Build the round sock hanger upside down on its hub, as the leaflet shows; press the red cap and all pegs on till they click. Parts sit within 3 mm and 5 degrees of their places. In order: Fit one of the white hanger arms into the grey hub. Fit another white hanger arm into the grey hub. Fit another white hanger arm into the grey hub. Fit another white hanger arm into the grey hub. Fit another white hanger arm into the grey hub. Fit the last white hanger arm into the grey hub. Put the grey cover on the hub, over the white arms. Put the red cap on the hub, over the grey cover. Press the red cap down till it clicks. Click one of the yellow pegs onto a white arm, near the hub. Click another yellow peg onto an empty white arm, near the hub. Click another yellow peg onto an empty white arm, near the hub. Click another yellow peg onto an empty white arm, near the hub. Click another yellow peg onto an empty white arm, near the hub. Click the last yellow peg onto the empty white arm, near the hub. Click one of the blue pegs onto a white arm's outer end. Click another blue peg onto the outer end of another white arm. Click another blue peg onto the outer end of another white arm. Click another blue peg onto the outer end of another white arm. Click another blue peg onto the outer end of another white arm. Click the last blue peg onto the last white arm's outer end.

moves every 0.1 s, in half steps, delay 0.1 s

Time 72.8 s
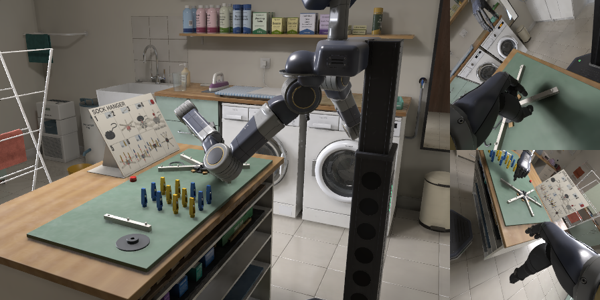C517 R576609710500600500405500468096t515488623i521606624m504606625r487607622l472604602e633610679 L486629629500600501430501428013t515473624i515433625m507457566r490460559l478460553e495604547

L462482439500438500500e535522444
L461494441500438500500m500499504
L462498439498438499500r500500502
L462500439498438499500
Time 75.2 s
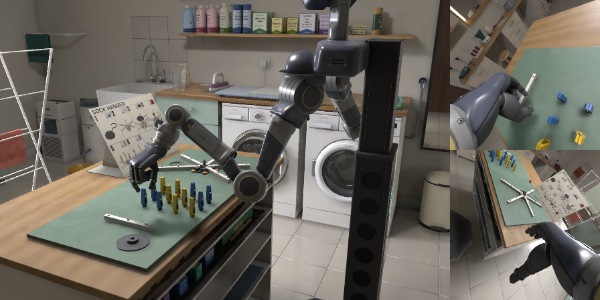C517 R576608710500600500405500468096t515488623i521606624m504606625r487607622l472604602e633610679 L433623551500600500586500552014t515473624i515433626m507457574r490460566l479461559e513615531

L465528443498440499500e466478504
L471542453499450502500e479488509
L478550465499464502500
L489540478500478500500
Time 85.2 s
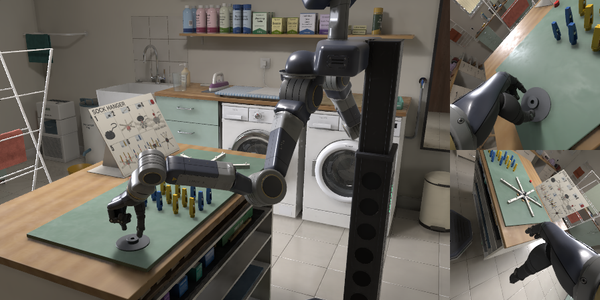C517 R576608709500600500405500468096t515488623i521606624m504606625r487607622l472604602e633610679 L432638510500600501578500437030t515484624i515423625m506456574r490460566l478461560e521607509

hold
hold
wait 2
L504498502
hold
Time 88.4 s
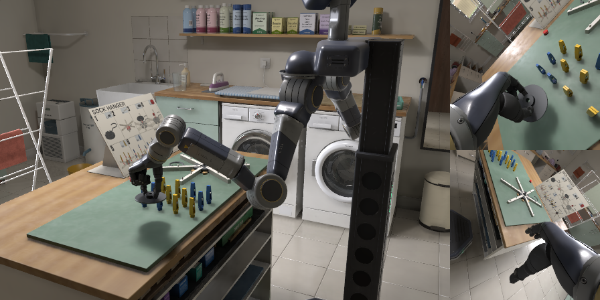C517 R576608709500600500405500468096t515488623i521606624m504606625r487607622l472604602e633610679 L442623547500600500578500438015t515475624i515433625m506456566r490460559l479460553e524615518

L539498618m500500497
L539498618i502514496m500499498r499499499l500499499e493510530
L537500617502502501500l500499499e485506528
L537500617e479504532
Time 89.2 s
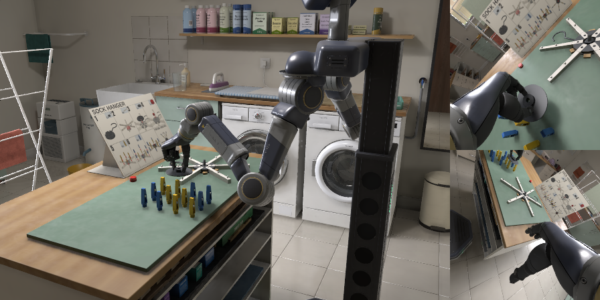C517 R576608710500600500405500468096t515488623i521606624m504606625r487607622l472604602e633610679 L458622600499600500578500437016t515474624i515433626m506455563r490458556l478458551e514617534

L537498617i501507498r500500501e449478552
L537498617i501508498e448474558
L538498616t501493498m500500501e453474570
L538500616t501491498i501509498e460472579
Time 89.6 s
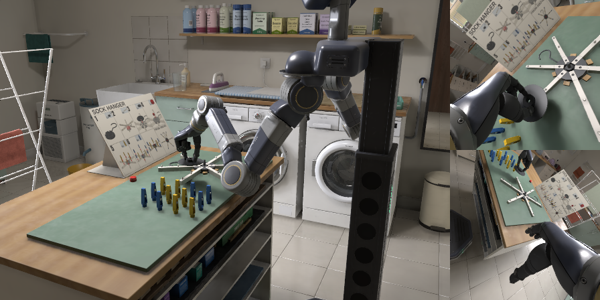C517 R576609710500600500405500468096t515488623i521606624m504606625r487607622l472604602e633610679 L466622626500600500578500437016t515475624i515433625m506455564r490458557l478458552e503612548

L537502613t501489498i502510498m500500499r500499499
L534508607t501488497i502512497l501500499
L527522585t501487497i502513496
L519536558t501485497i502515496
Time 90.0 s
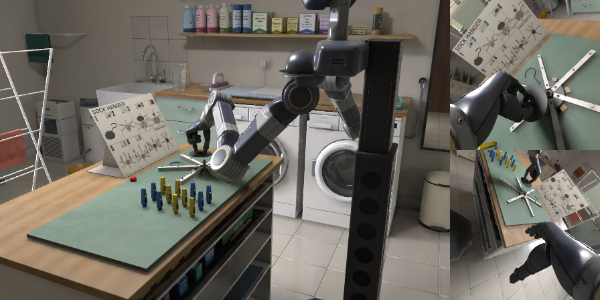C517 R576609710500600500405500468096t515488623i521606624m504606625r487607622l472604602e633610679 L474624651499600500578500437016t515475624i516433626m506455563r490457556l478458551e499606564

L511536526
L504524505t501485496
L501512498t501488497i501512497
Lt500492498i500508498
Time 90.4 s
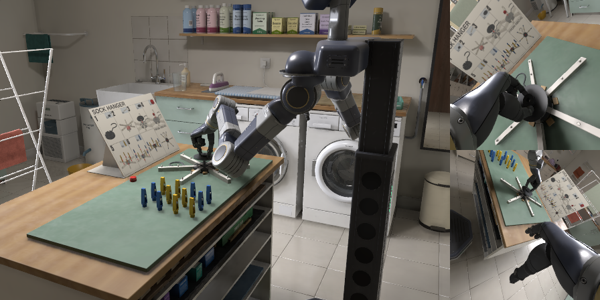C517 R576609710500600500405500468096t515488623i521606624m504606625r487607622l472604602e633610679 L476631657499600500578501437015t515474624i516433626m506455563r490457556l479458551e501608566

Lt500494499i500506499
Lm500500501r500500501l500500501
Li501507498m500500502r500501501
Ll500501501
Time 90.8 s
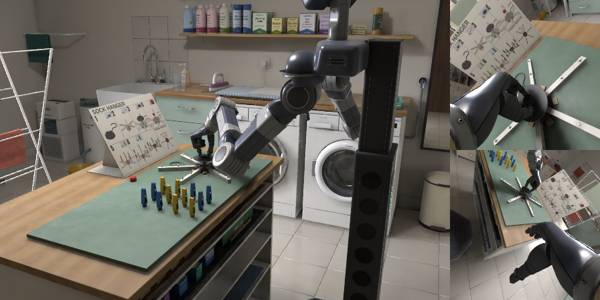C517 R576609710500600500405500468096t515488623i521606624m504606625r487607622l472604602e633610679 L476631657499600500578501437016t515475625i515433626m506455563r490457556l478458551e501608566

hold
hold
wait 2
L500498496
hold
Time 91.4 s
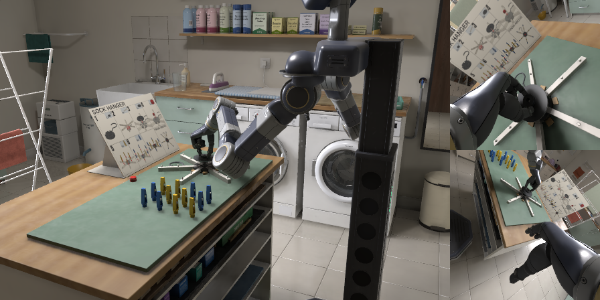C517 R576609710500600500405500468096t515488623i521606624m504606625r487607622l472604602e633610679 L476631657499600500578501437016t515475625i515433625m506455565r490458557l478459552e501608566

hold
hold
L500502496
L498504495
L498506495
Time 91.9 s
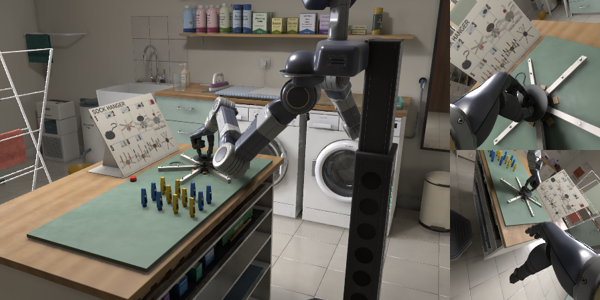C517 R576609710500600500405500468096t515488623i521606624m504606625r487607622l472604602e633610679 L475632657499600500578501437016t515475625i515433625m506455565r490458557l478459552e501608566

L500508496
L502512496
L501514498
L501518498e499500497
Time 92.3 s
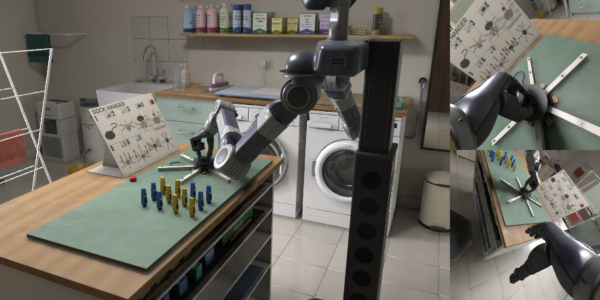C517 R576609710500600500405500468096t515488623i521606624m504606625r487607622l472604602e633610679 L475634656499600500578501437016t515475625i515433625m506455565r490458557l478459552e502609565

L501518498
L500514496
L500510496
L501506498
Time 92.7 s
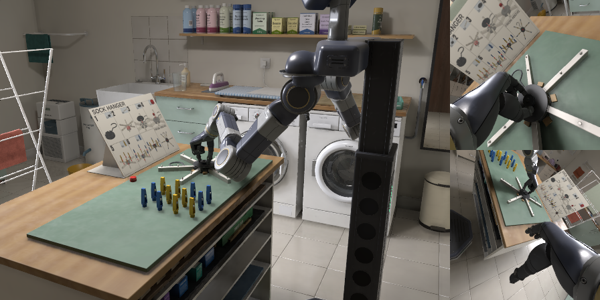C517 R576609710500600500405500468096t515488623i521606624m504606625r487607622l472604602e633610679 L475638656499600500578501437016t515475625i515433625m506455565r490458557l478459552e502610564

L501504498
hold
hold
Lt501495499i501505499
L502502496t500498500i500502500
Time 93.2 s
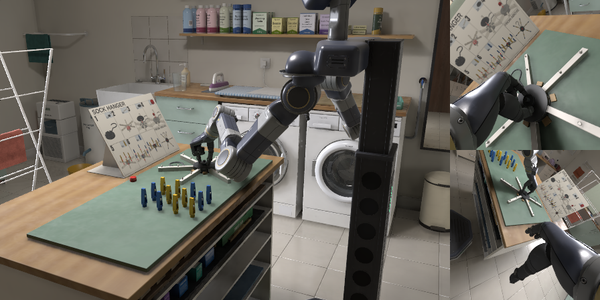C517 R576609710500600500405500468096t515488623i521606624m504606625r487607622l472604602e633610679 L475639656499600500578501437016t515475625i515433625m506455565r490458557l478459552e503610564

L502500496t500501500i500499500
L499496497
L497486496t500502500i500499500
L490474493500498500500t500503500i500497500
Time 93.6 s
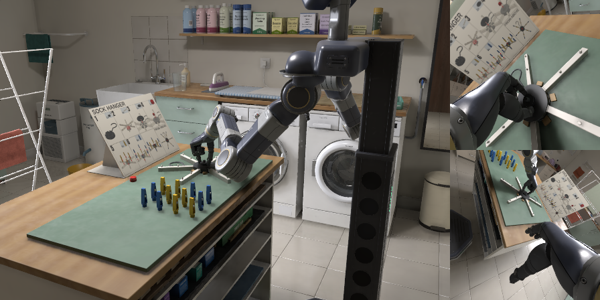C517 R576609710500600500405500468096t515488623i521606624m504606625r487607622l472604602e633610679 L475638656499600500578501437018t515476625i515431625m506455565r490458557l478459552e503610564

L468470483500492500500t500505500i500495500m500500502r500500502l500500502
L444474472500486500500i500495500
L416486462500480500500m500501507r500502506l501501505
L396494453500476500500m500501507
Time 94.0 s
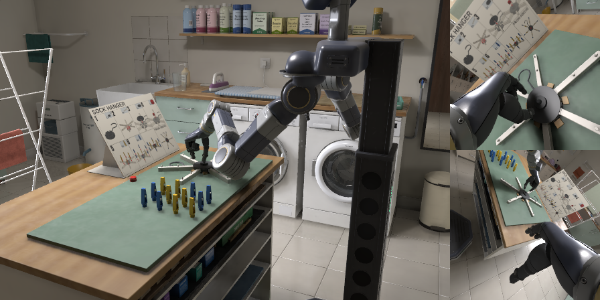C517 R576609710500600500405500468096t515488623i521606624m504606625r487607622l472604602e633610679 L466633652499600500582500443025t515481625i515427625m506455567r490458559l478459554e499607563

L388498447500476500500r500501505l500500503e476478485
L388500447500474500500m500500503l500500502e474474489
L387498449500474500500t500499500r500500502e475474496
L388498447500474500500e475470500
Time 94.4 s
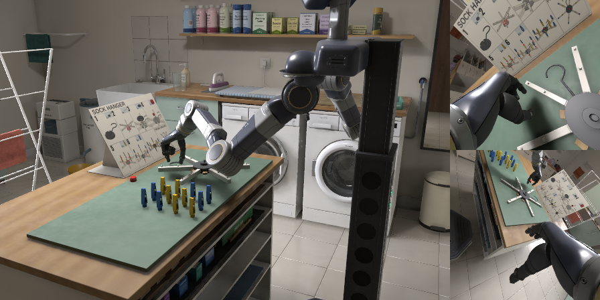C517 R576608710500600500405500468096t515488623i521606624m504606625r487607622l472604602e633610679 L444633643500600499591500458025t515481625i515426625m506456573r490460565l478460558e496603561

L390498448501474503500l500501501e473466504
L392500451501474503500
L409510458502478501500
L433520469502484501500
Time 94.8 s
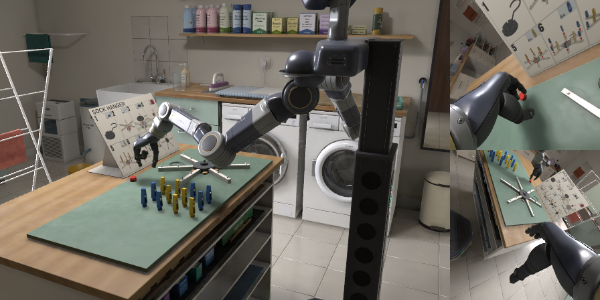C517 R576609710500600500405500468096t515488623i521606624m504606625r487607622l472604602e633610679 L419633632500600499597499477025t515480625i515426625m506457574r490460566l478461559e490596562

L463522480499492502500
L485520490499496502500
hold
L501504498
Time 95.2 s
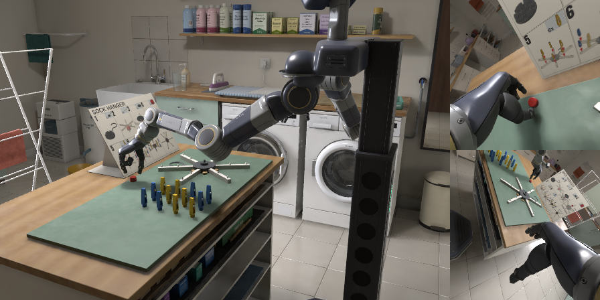C517 R576609710500600500405500468096t515488623i521606624m504606625r487607622l472604602e633610679 L409638627501600500599499485025t515480625i515426625m506456574r490460566l478461559e488593564

hold
hold
L503498499
hold
hold
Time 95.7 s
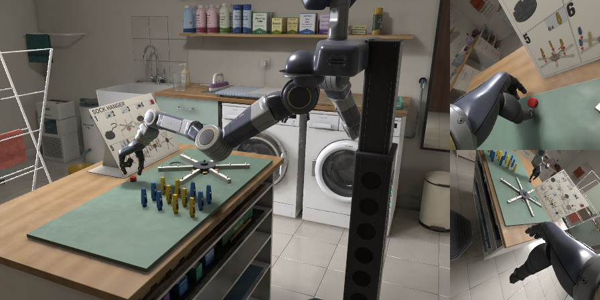C517 R576609710500600500405500468096t515488623i521606624m504606625r487607622l472604602e633610679 L409638627500600500599500485025t515480625i515426625m506456574r490460566l478461559e488593564

hold
L501504498
L501510498
L503520499
L504524497t500495500i500505500
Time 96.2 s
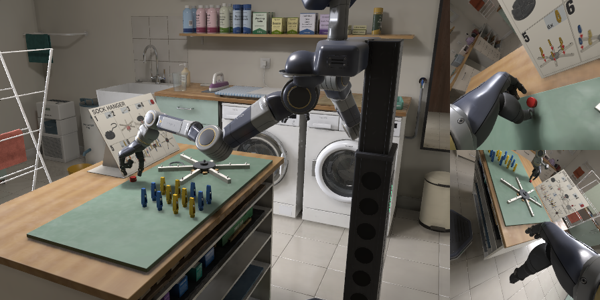C517 R576609710500600500405500468096t515488623i521606624m504606625r487607622l472604602e633610679 L409641627500600500599500484025t515480625i515426625m506456574r490460566l478461559e489594565

L502520496t500494500
L502514496t500494500i500506500
L501506498t500495500i500506500
Lt500495500i500506500
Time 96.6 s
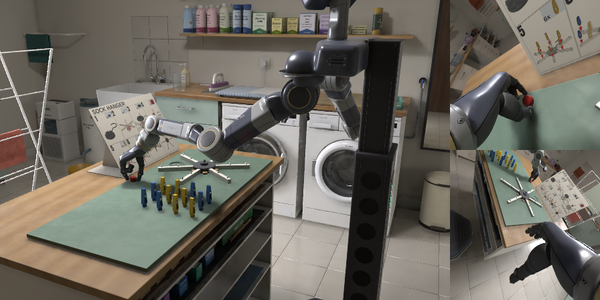C517 R576609710500600500405500468096t515488623i521606624m504606625r487607622l472604602e633610679 L409644627500600500599500484016t515475625i515431626m507457574r490460566l478461559e489594565

Lt500495500i500506500
Lt500499500i500502500
L502500496t500495498i501506498
Lt501490497i502511497m500500497r500500497l501499498
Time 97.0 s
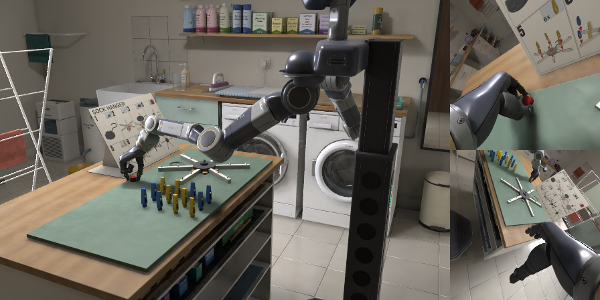C517 R576609710500600500405500468096t515488623i521606624m504606625r487607622l472604602e633610679 L409644627500600500599500484012t515472625i515434626m507456574r490460566l478461559e489594565

Lt501486496i502513496
Lm500500497r500500497l501499497
L503490499m500500497r500500497
L506476501t501488497m500500497r500500497l500500498
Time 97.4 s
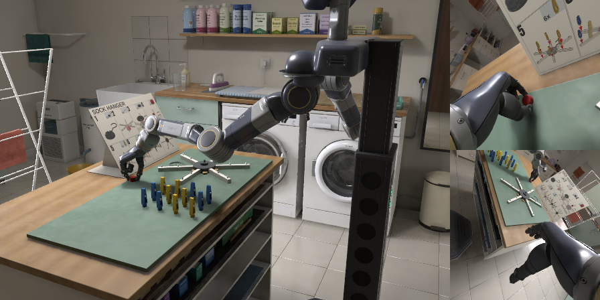C517 R576609710500600500405500468096t515488623i521606624m504606625r487607622l472604602e633610679 L409644627500600500599500484010t515471624i515436625m507456570r490460562l479460556e489594565

L523454508m500500497r500500497l500500498
L549430519
L576426532m500500497r500499497l500499498e501504494
L602440543e508510502
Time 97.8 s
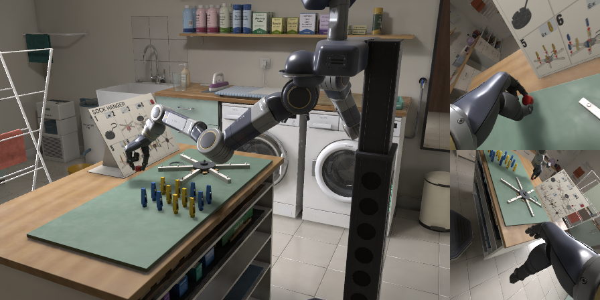C517 R576609710500600500405500468096t515488623i521606624m504606625r487607622l472604602e633610679 L419631632500600500599500485010t515471624i515436625m507456567r490460559l479460554e489595563

L617464549e516516513
L620484551m500500497r499499498l500499498
L619496553
L621502554499502497500m500499498
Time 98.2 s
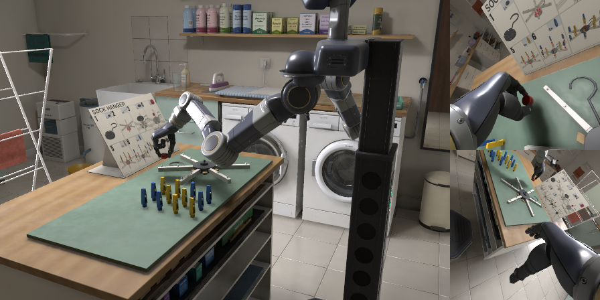C517 R576609710500600500405500468096t515488623i521606624m504606625r487607622l472604602e633610679 L441626642500600500599500485010t515471624i515436625m507456564r490459557l478458552e493599566

L620502551r500498499l500500499
L617500549
L602506543e519504537
L578518533
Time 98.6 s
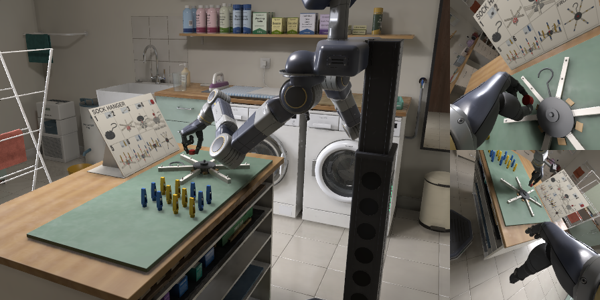C517 R576609710500600500405500468096t515488623i521606624m504606625r487607622l472604602e633610679 L467626653500600500599500484010t515471624i515436625m507455563r490457556l478458551e498602574

L547526518
L522526505
L507518499
hold
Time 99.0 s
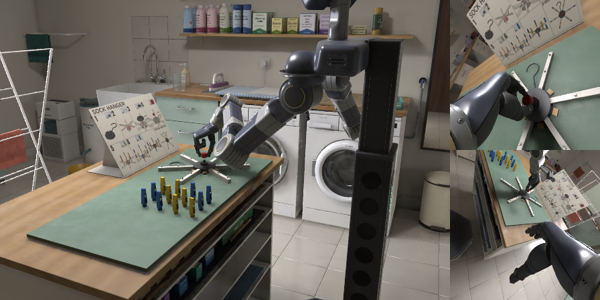C517 R576609710500600500405500468096t515488623i521606624m504606625r487607622l472604602e633610679 L476632657500600500599500484010t515471624i515436625m507455563r490457556l478458551e502604577

hold
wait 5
L502502496
L502506496
L500508496
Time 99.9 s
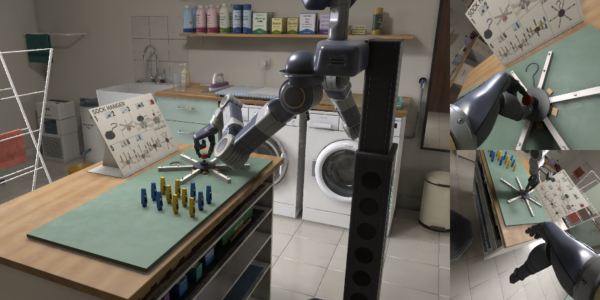C517 R576609710500600500405500468096t515488623i521606624m504606625r487607622l472604602e633610679 L476632657501600500599499484010t515471624i515436625m507455563r490457556l478458551e502605577

L500508496
L501510498
L501510498
L501506498
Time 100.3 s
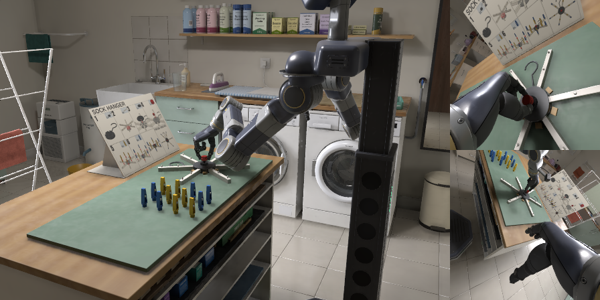C517 R576609710500600500405500468096t515488623i521606624m504606625r487607622l472604602e633610679 L476634657501600500599499484010t515471624i515436625m507455563r490457556l478458551e503605577

L501504498
L502504496
hold
L501500498
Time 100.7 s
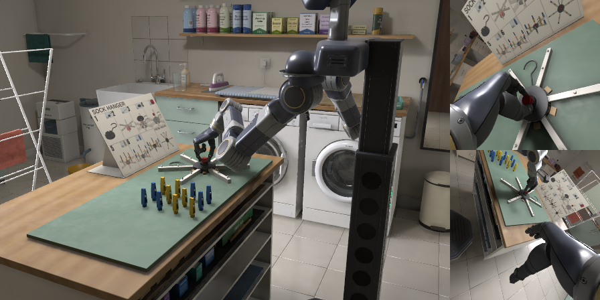C517 R576609710500600500405500468096t515488623i521606624m504606625r487607622l472604602e633610679 L476636657501600500599499484010t515470624i515436625m507455563r490457556l478458551e503606576

hold
hold
L501498498t500492498i501508498
Lt500497499i500503499
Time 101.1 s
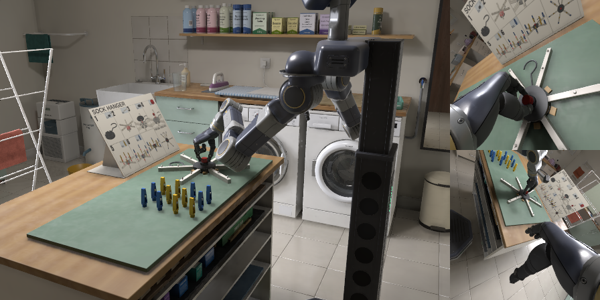C517 R576609710500600500405500468096t515488623i521606624m504606625r487607622l472604602e633610679 L476636657501600500599499484010t515471624i515436625m507455563r490457556l478458551e503606576

L501496498t500501500i500499500
L502492496t500502500i500498500
L502482496t500503500i500497500
L502472496t500504500i500496500
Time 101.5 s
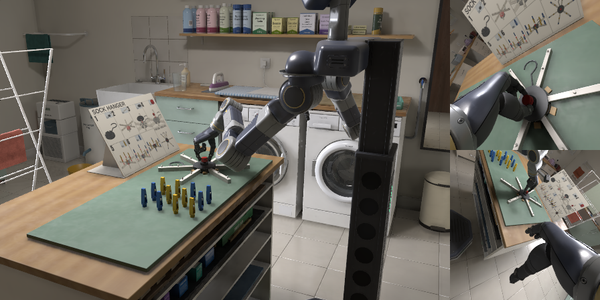C517 R576609710500600500405500468096t515488623i521606624m504606625r487607622l472604602e633610679 L476635657501600500599499484013t515472624i515433625m507455563r490457556l478458551e503606577

L514474496t500505500i500496500m500501505r500502504l501502504
L524484493m500502507l500501503
L527494492m500502508r500502507l501502506
L522504493m499500506r500500504l500500503
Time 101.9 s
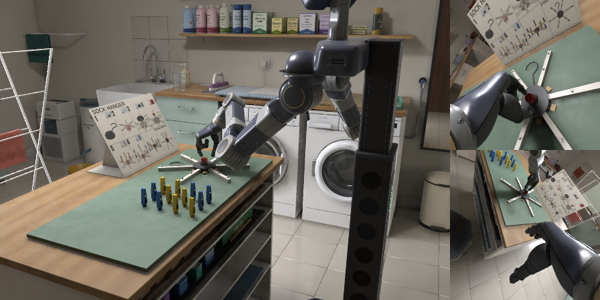C517 R576609710500600500405500468096t515488623i521606624m504606625r487607622l472604602e633610679 L479630656501600500599499484019t515477624i515429625m507457568r490459559l478460554e503605577

L514512496m499499504r500500504l500500503
L504518497m500500502r500500502l500500502
L501520498m500499502r500500502e498502495
L502524496r500500502
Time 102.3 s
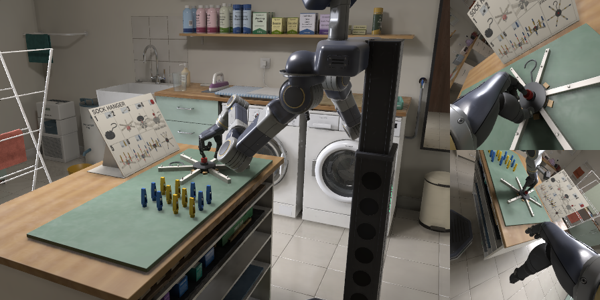C517 R576608710500600500405499468096t515488623i521606624m504606625r487607622l472604602e633610679 L481632656499600501599501484019t515478624i515430625m506457573r490459564l478460558e504606577

L503524495i500499501l501500501
L503520495i500498501r500501501
L502508496
L502494496i500497501
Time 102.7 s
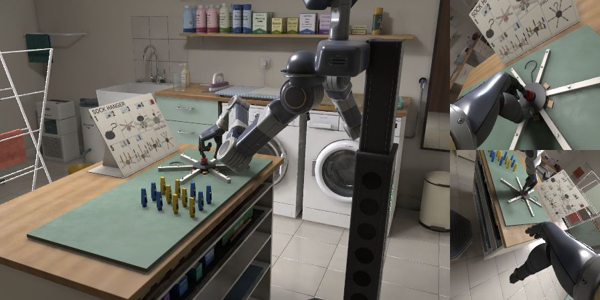C517 R576609710499600500405499468096t515488623i521606624m504606625r487607622l472604602e633610679 L481632656498600501599502484020t515478624i515430625m506456574r490459566l479460559e504606576

L502486496l500501501
L502480496
L502484496i500501500
L502492496
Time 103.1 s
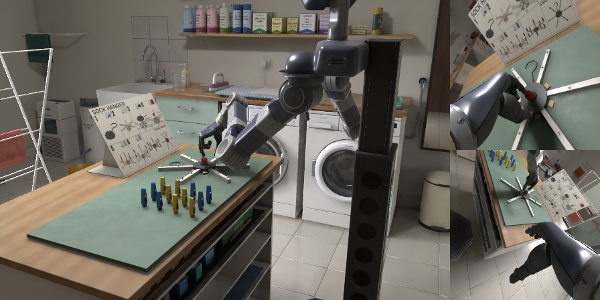C517 R576609710500600500405500468096t515488623i521606624m504606625r487607622l472604602e633610679 L481630656500600500599500484021t515478624i515428626m506456574r490460566l479461560e503605577

hold
hold
L497486485500496500500t500496500i500505500
L493472467500488500500t500495500
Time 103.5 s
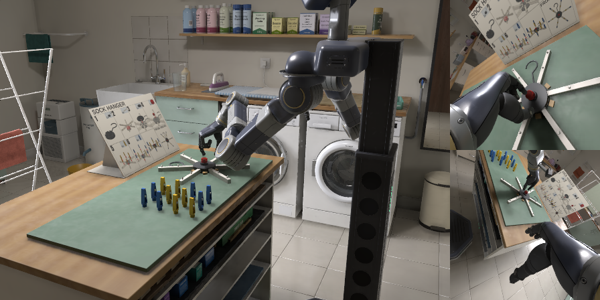C517 R576609710500600500405500468096t515488623i521606624m504606625r487607622l472604602e633610679 L481629656501600500599499484021t515478624i515428626m506456574r490460566l479461560e503605578

L486464438500478500500t500499500i500502500
L481464417500472500500t500495499i500506498m500500499r500500499l500499499
L483476425500474500500t500499500i500501500m500501500r500500501e494506469
L488492446500480500500t500497499i500505499m500500499r500499500
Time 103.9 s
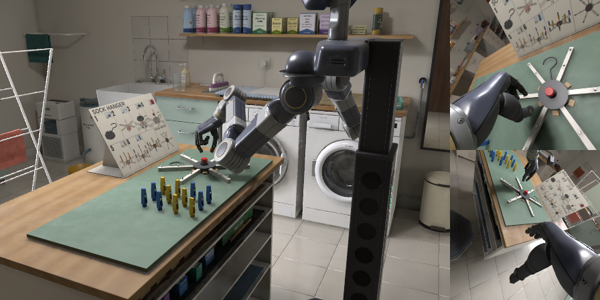C517 R576609710500600500405500468096t515488623i521606624m504606625r487607622l472604602e633610679 L478622642501600500600499501013t515473624i515435625m506456574r490460565l479461559e502606573

L491498461500486500500t501494499i501507499m500500497r500499498l500500498e515516490
L493496467500488500500t500500501i500499500m500500501r499500500l500500501e551538507
L493498462499486502500m500500501r500501501e582552521
L492502455497484501500i499495501m500500502e576544518
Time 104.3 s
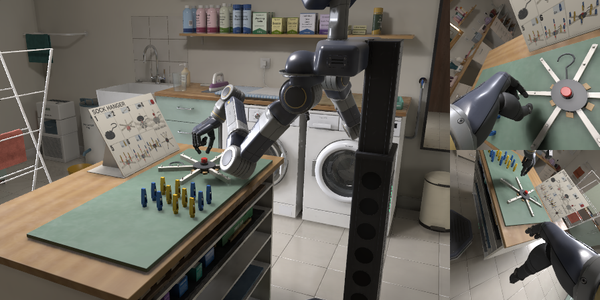C517 R576609710500600500405500468096t515488623i521606624m504606625r487607622l472604602e633610679 L476621634501600501599499512008t515470624i516437625m506457573r490460565l478461559e507611571

L485502435497478501500e571536511
L478500413499470502500e570532506
L476502396500464500500e563526502
L472500387500460500500e548518499
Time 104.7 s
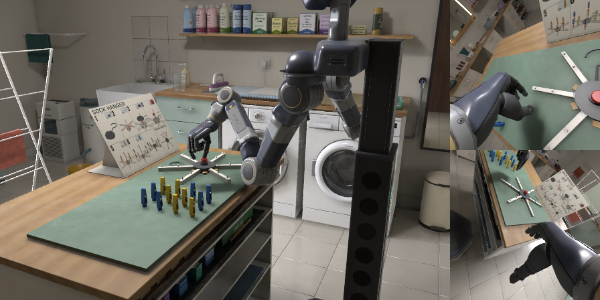C517 R576609710500600500405500468096t515488623i521606624m504606625r487607622l472604602e633610679 L472621618501600500595499531012t515472625i515434625m506456574r490460566l478461560e523620573

L472500383499456502500e533512497
L471500380497456501500e521508495
L471500380497456501500e506504492
L471498380499456502500e497502489
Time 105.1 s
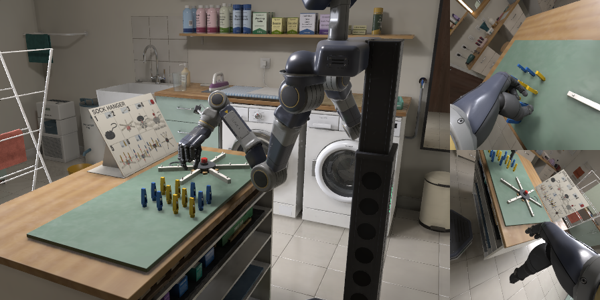C517 R576608710500600500405500468096t515488623i521606624m504606625r487607622l472604602e633610679 L466621592501600500580499560012t515472625i515434625m506456574r490460566l478461560e531623573

L470498382499456502500
L472498383500458500500
L475504394500462500500
L479514416499470502500
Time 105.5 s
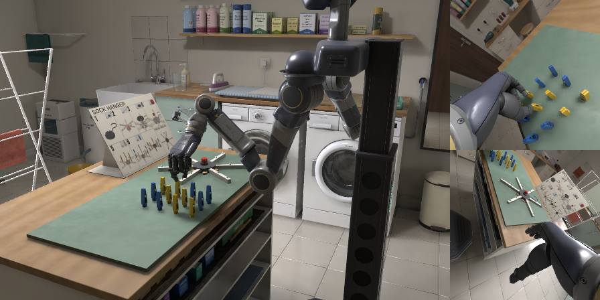C517 R576609710500600500405500468096t515488623i521606624m504606625r487607622l472604602e633610679 L459622564501600501554499584012t515472625i515434625m506456574r490460566l478461560e528623570

L486520442499478502500
L495522468499488502500
L499518488
L500508496
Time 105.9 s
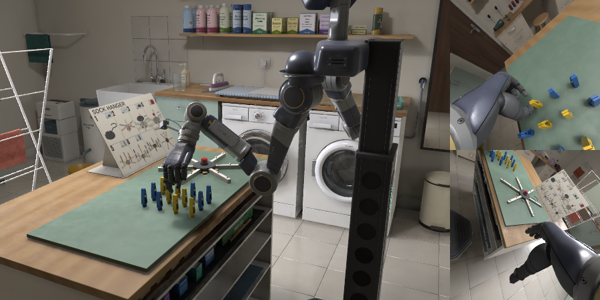C517 R576609710500600500405500468096t515488623i521606624m504606625r487607622l472604602e633610679 L457626556500600500545500590012t515472625i515434625m506456574r490460566l478461560e528623568

L501500498500500500500
hold
hold
L501506498
L501516498
